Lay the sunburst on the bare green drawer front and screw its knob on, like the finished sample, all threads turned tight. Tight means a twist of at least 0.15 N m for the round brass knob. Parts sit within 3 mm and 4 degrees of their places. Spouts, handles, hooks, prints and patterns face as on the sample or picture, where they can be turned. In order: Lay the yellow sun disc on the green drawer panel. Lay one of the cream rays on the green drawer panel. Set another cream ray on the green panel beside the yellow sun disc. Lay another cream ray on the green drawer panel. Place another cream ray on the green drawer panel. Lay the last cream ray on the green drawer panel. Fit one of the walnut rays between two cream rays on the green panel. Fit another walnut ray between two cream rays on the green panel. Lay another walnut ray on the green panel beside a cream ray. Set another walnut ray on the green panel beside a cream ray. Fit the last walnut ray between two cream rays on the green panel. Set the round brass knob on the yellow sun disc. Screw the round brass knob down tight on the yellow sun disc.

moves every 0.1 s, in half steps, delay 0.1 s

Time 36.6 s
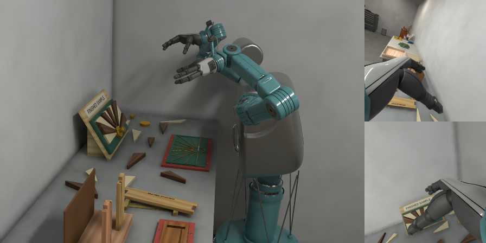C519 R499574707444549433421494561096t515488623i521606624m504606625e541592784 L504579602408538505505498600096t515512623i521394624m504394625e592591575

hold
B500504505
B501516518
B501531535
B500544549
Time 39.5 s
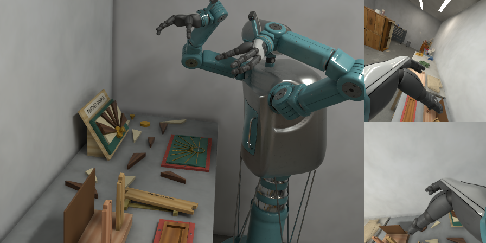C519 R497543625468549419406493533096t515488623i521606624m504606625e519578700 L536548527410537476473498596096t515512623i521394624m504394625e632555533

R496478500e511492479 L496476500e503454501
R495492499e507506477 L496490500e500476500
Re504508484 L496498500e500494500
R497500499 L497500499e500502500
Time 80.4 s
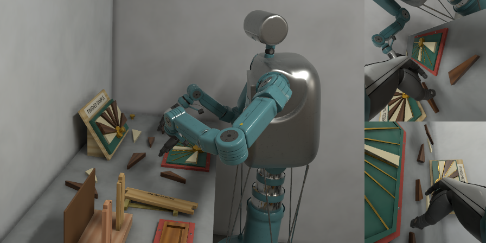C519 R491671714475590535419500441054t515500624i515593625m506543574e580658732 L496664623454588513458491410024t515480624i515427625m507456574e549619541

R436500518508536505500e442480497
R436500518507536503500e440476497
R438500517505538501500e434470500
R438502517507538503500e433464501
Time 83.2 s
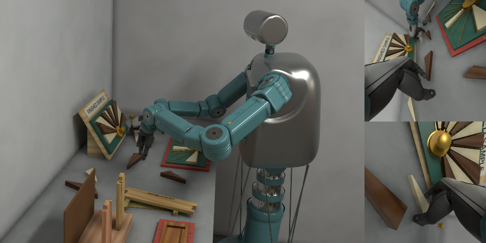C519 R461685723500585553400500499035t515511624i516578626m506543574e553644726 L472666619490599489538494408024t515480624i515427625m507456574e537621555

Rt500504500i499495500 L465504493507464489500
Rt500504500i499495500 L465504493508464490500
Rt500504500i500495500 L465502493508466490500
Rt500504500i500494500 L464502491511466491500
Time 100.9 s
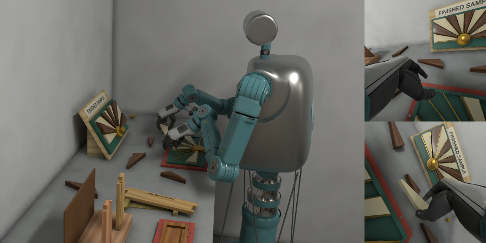C519 R493672711492595530403500476018t515523624i515567625m507545563e579648738 L502671653482590539590500543023t515479624i516427625m506456574e550659580

R511500468500462500500 L500500481495538499500
R511500468500462500500 L499500482495538499500
R512500469500464500500 L499498482495538499500
R512500469500464500500 L499498482495536499500
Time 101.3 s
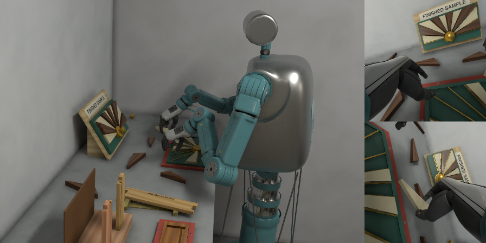C519 R495672704484595527414500450018t515523624i515567625m507545563e581647741 L502671649494592538599500516023t515479624i516427625m506456574e546655567

R511500468500462500500 L499500482493536500500e471466445
R511500468499462498500 L500500484493538500500
R509498469499462498500 L500500484495538499500
R512500469500462500500 L499500482496538500500
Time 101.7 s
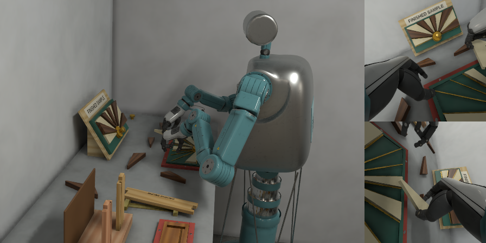C519 R497672697477595522431500428018t515523624i515567625m507545563e580645744 L503671645504594534599500488023t515479624i516427625m506456574e540647556

R512500469500462500500 L500498481494538501500
R509500469500462500500 L501498483494538501500
R509500469500462500500 L500500484495538503500
R511500468498462501500 L500500484495536503500
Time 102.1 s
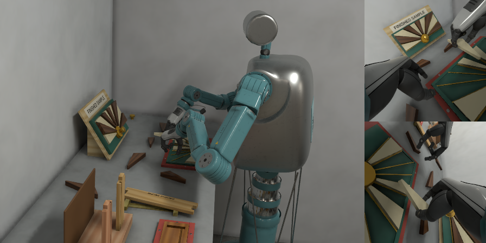C519 R499672690472595515454500411018t515523624i515567625m507545563e577642746 L503671641512596527592500461023t515479624i516427625m506456574e536638547

R512500469498462501500 L500500484495536503500
R510500470500464500500 L500500484495538503500
R509500469499464498500 L501500483495538503500
R511500468499462498500 L501500483495538503500
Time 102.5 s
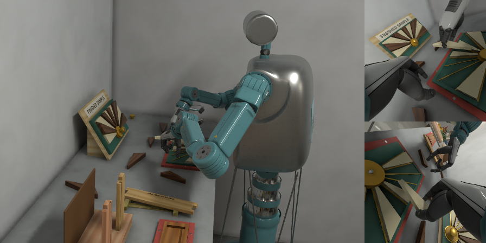C519 R502672683469595506480500402018t515523624i515567625m507545563e574640745 L503671637516597519577500437023t515479624i516427625m506456574e533630541

R512500469500462500500 L501500483496538505500
R509500469500462500500 L501500483496538505500
R509500469500462500500 L501500483498538504500
R509500469500462500500 L502498485498538504500
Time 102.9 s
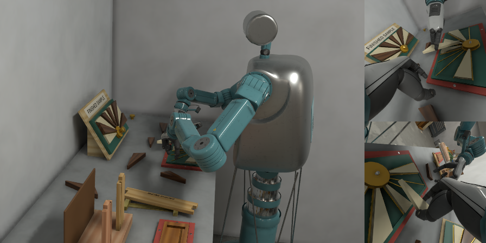C519 R504672676468595497509500400018t515523624i515567625m507545563e568638743 L504671633517598511557500418023t515479624i516427625m506456574e530623538

R509500469500462500500 L502500485497538507500
R509500469500464500500 L503500482497538507500
R509502469500464500500 L501500483499538505500
R509504469500462500500 L503500482499538505500
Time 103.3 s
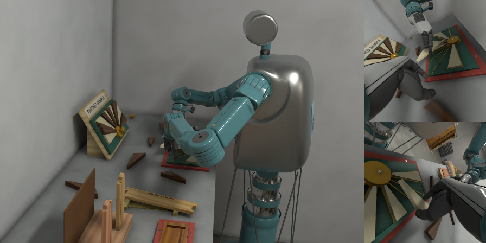C519 R506672669470595488536500407018t515523624i515567625m507545563e563637738 L504671630515599505531500405023t515479624i516427625m506456574e528619537

R509514469500462500500 L503500482499538505500
R508522472500464500500 L504500484499538505500
R506528480500474500500 L502500485500538507500
R504528488500486500500 L501500483500538507500
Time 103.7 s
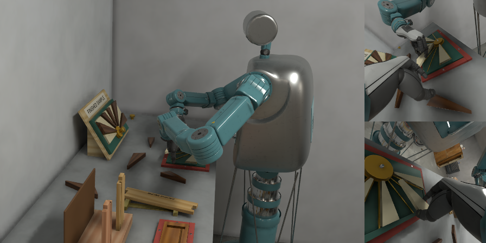C519 R508675662474595481560500420018t515523624i515567625m507545563e558636731 L505671626511599501504500400023t515479624i516427625m506456574e527617537

R503518493500494500500 L503500482500538507500
L503502482500538507500
R500502500 L503502482500538504500
L503504482500538504500
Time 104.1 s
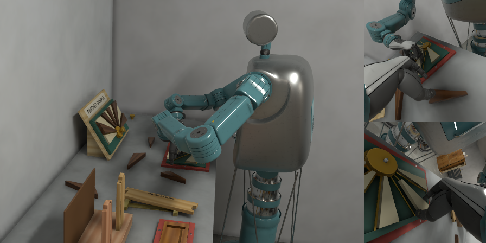C519 R509679661475595479563500423018t515523624i515567625m507545563e558636730 L505671622506600499476500403023t515479624i516427625m506456574e526617537

L503506482503538505500
L503508482503536505500
L503516482503534505500
L502522485501530506500
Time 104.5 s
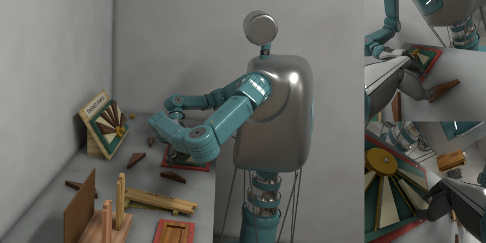C519 R509679661475595480563500423018t515523624i515567625m507545563e558636730 L506672618502600500450501413023t515479624i516427625m506456574e525618538

L502516492501518502500
L501506497500506500500
hold
hold
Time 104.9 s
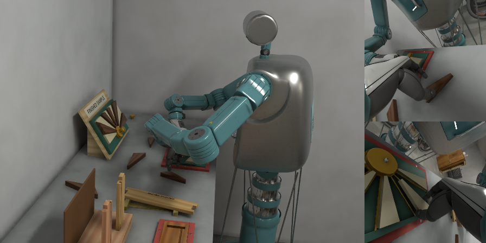C519 R509679661475595480563500422018t515523624i515567625m507545563e558636730 L506675616500600500441500420023t515479624i516427625m506456574e525618539

R497506499
R497512499502502499500
R499514498
R503510501
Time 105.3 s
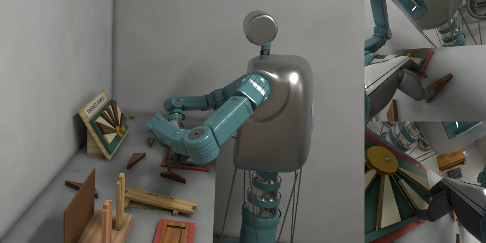C519 R508681661475595480562500422018t515523624i515567625m507545563e558637729 L506675616500600500441500419023t515479624i516427625m506456574e525618539

R508504505
R512502509
R514502512
R512502512
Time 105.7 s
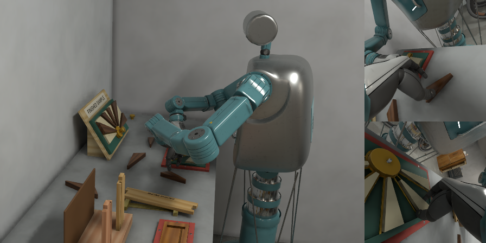C519 R510681662475595481562500422018t514523624i515567625m507545563e560638731 L506675616500600500441500419023t515479624i516427625m506456574e525618539

R510502508
R507502508
R503502505501500497500
R500500500t502508498i501493498 L500504500
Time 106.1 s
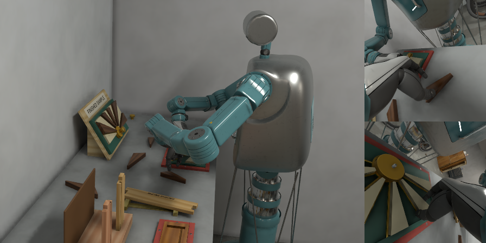C519 R512682664476595481562500422018t515523624i515567625m507545563e561638733 L506675616500600500441500419023t515479624i516427625m506456574e525618539

Rt501503500i501497500 L500520500
Rt500499500i500501500 L499536498
Rt500499500i500501500 L499536498
R500496500t500498500i500502500 L500528500t500497500i500502500
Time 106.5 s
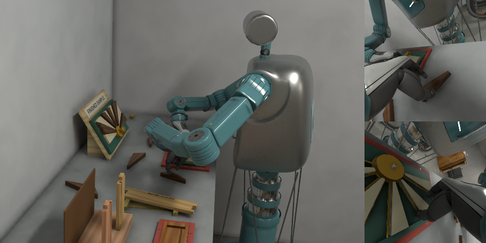C519 R512682664476595481562500422020t515522624i515569625m507545563e561638732 L506681616500600500441500419023t515479624i516427625m506456574e526621540

R500484500t500498500i500502500 L500518500t500495500i500504500
R498470501t500496500i500505500m500500502 L500510500
R494460506502510499500t500497500m500499506 Lt500496500i500504500
R490458511504520495500t500502500i500501500 Lt500496500i499504500
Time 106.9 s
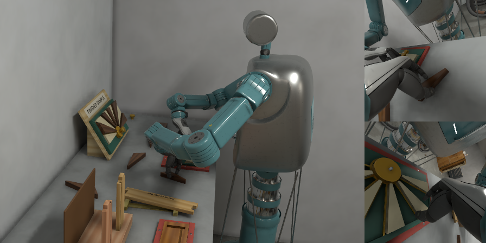C519 R511676664476595482560500420025t515519624i515573625m507544565e560636734 L506683616500600500441500419016t515475624i516430625m506456574e526622541

R484468517505528492500i500498500m500500506
R481480519505534492500i500498500m500500506 Lt500496500i500504500
R480490521504536491500 Lt500496500i500505500
R480494521504536491500m500500502 Lt500501500i500501500
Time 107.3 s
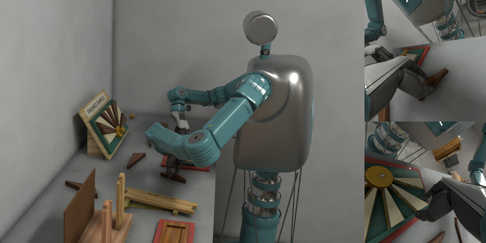C519 R508671668479597491540500408021t515522624i515572625m507544573e560635736 L506683616500600500441500419012t515471624i515433626m506456574e526622540

R478498522504536491500m500500502 Lt500497499i500504499m500500499
R479498520502536492500 L500498500t500492498i501508498m500500497
R480500521501536490500 L499482503500498500500t500489497i501510497
R480500521501536490500 L500462507500496500500t501490497m500500497
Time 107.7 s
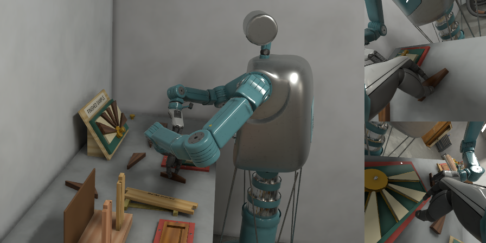C519 R503671673484599498514500401021t515522624i515572625m507544574e561635738 L506682616500600500441500419010t515471624i515435625m506456572e526621540

R478500522501536490500 L501446525500488500500t501489497i501510497m500500497
R478500522499536491500 L504440545500478500500m500500497
R480500521499536491500 L502454562501468502500t501490498m500500497
R480500521499536491500 L504476572501464502500m500500497e484512524
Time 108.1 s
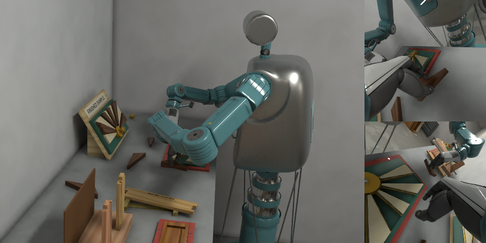C519 R499671678492600501487500401021t515522624i515572625m507544574e562635739 L506671625499600500454500411010t515471624i515435625m506456568e524620541

R478500522499534491500 L504492577501462502500
R479500524497534490500 L504498577501460502500m500500497
R479500524497536490500 L504500577503460501500
R479500524498536492500 L505500574503460501500m500500497
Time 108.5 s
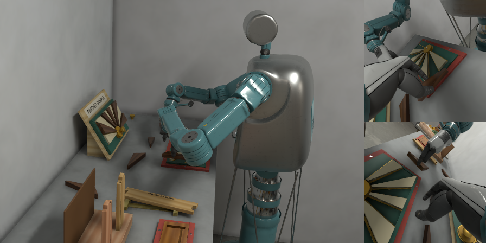C519 R495671683499600500461500408021t515522624i515572625m507544574e563635740 L507670641498600500481500402010t515471624i515435625m506456565e520626550

R478500522496536493500 L505500574501460502500
R480500521495536491500 L506498576501460502500
R479500524495536491500 L504500577501460502500m500499499
R479500524494536494500 L503502575501462502500
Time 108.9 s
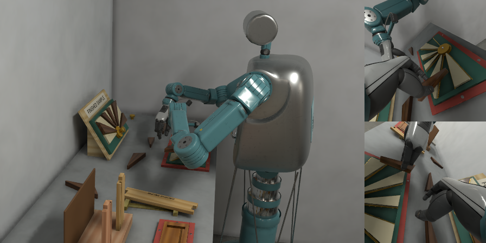C519 R491671688505600496438500421021t515522624i515572625m507544574e564635741 L508670658497600500511500401010t515471624i515435625m506456563e519635564

R481500523494536494500 L503508571498464501500
R482500525491536494500 L504516565498466501500
R481500526491534494500 L503524547501474502500
R481502526492534495500 L501526525501486502500
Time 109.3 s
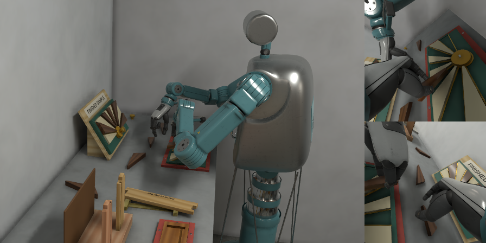C519 R487671693508599489420500440021t515522624i515572625m507544574e565636742 L508673671497600499534500406011t515471624i515435625m506455562e520643579

R481500523492536495500 L499516510
R481500523492536495500
R481502526492536498500 L500502500
R482504525492536498500
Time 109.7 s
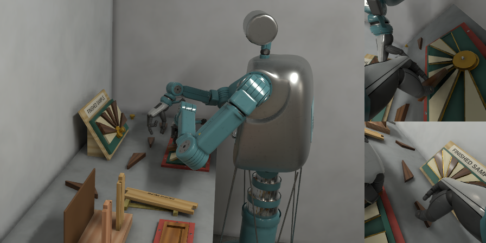C519 R482671698507598480407500464021t515522624i515572625m507544574e567638741 L508675672497600499536500407011t515471624i515435625m506455562e521644580

R482504525492536498500
R483508522492534498500
R483518522492532498500
R487524517493528500500
